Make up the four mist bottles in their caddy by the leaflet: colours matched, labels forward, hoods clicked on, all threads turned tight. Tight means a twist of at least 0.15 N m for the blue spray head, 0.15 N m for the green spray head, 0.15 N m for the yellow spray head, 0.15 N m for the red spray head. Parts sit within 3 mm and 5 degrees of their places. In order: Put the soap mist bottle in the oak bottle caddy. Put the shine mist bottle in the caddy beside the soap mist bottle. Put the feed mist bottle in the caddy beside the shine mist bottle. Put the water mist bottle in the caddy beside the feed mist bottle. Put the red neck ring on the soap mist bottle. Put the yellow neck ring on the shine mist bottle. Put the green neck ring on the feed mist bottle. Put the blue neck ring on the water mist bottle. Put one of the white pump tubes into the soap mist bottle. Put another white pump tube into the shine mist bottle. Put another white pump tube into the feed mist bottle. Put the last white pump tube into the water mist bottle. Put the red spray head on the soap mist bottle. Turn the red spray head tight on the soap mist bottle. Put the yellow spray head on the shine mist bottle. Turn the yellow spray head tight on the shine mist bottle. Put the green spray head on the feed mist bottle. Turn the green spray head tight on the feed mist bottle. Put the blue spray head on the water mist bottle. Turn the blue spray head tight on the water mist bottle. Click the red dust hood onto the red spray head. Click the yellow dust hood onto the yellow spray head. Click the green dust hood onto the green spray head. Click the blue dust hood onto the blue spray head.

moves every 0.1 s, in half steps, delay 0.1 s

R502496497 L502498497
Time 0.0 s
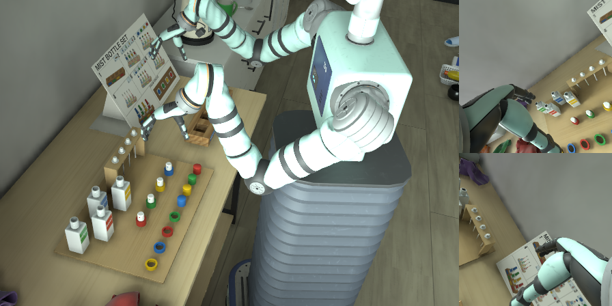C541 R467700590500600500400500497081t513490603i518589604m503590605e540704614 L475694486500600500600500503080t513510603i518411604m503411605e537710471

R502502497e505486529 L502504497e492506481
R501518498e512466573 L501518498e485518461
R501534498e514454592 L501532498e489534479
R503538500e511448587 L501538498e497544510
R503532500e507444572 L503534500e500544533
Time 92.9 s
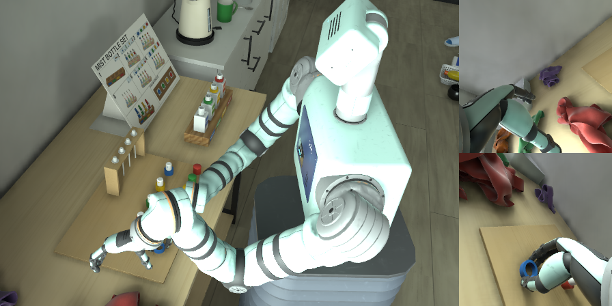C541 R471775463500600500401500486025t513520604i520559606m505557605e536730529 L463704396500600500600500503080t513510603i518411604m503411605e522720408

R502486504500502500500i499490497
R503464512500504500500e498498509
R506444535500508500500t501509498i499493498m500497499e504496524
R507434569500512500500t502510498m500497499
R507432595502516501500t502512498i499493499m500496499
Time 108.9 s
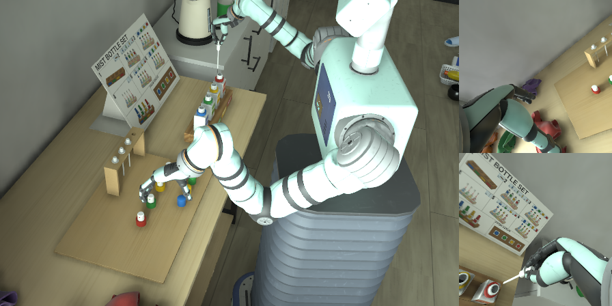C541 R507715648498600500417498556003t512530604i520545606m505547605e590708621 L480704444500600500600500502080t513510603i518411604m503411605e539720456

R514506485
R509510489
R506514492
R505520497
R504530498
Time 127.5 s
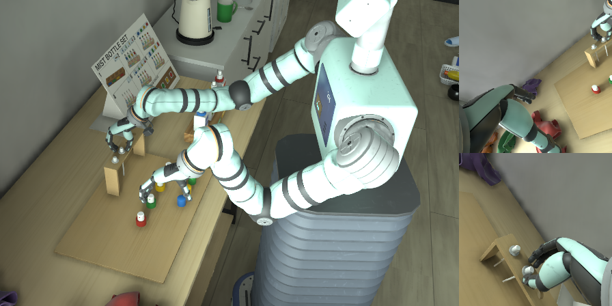C541 R436746532500600500400500502021t512523605i521556605m505556605e526713564 L480704444500600500600500502080t513510603i518411604m503411605e539720457

hold
Rt501506500i499495500m500495500
hold
Ri500495500m500495500
Rt500505500i500495500m500495500
Rt500504500i500495500m500495500
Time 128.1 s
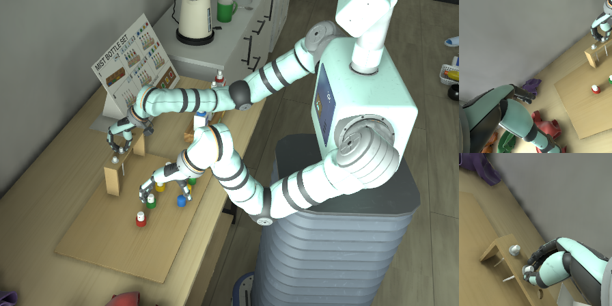C541 R436746532500600500400500502010t513528605i520551605m506551605e526713564 L480704444500600500600500502080t513510603i518411604m503411605e539720457

Rt500505500i500495500m500495500
Rt500500499i500496500m500495500
Rt500505498i500498499m500499499
R503498500t501510496i499496498m499497498
Rt501516495i498495498m499496497
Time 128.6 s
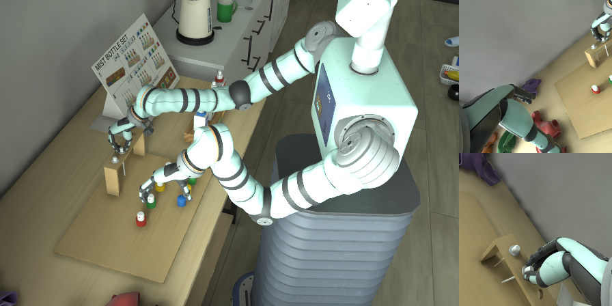C541 R436746532500600500400500502005t513529604i520547605m505547605e526713564 L480704444500600500600500502080t513510603i518411604m503411605e539720457

R503482500i498494498m499495497
R503458500
R503430500t502511496i498492497m500495497
R503402500
R502390501e470464502
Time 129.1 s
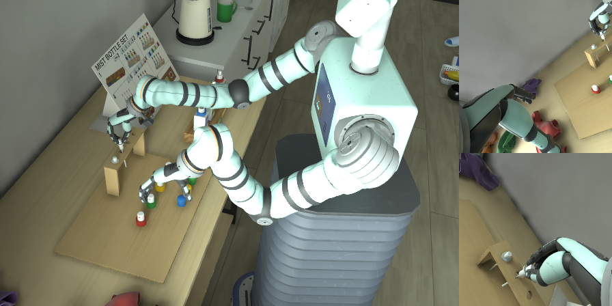C541 R436732532500600500400500502003t513532604i520549606m505547605e523710563 L480704444500600500600500502080t513510603i518411604m503411605e539720457

R503394502e469460501
R516410518500504500500e483478502
R537434547500508500500
R554454570501510498500
R565468586501512498500
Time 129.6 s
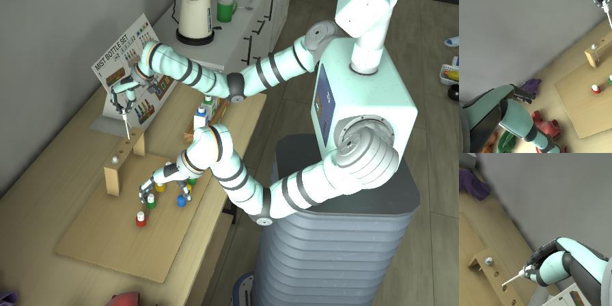C541 R443711541499600500400499507003t513532604i520548606m505547604e522708566 L480704444500600500600500502080t513510603i518411604m503411605e539720457

R569478594501514498500e533532536
R569482594501514498500e533528539
R568486591500512497500e535528530
R570490593500512497500
R570492593501514498500
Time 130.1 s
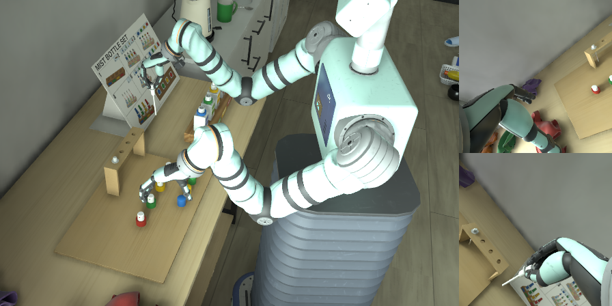C541 R461707566499600499402499518003t513532604i520548606m505547604e532717575 L480704444500600500600500502080t513510603i518411604m503411605e539720457

R570496593502514497500
R570498593502514497500
R570500593501512498500
R570502593501512498500
R570506593501514498500e542514543
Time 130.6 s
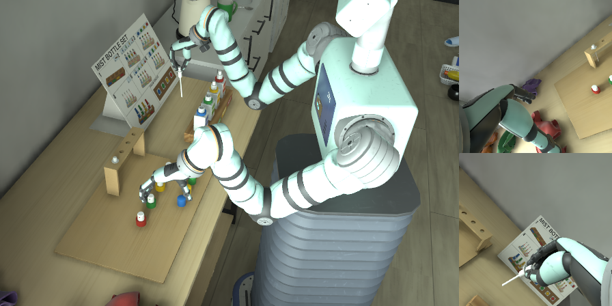C541 R480707592499600500405499530003t513532604i520548606m505547604e542723579 L480704444500600500600500502080t513510603i518411604m503411605e539720456

R569512590500514497500e567508583
R566518587500512497500e591502599
R553524569501510498500t501511496i499491497m500496499e583502570
R534528541501508498500
R518524516
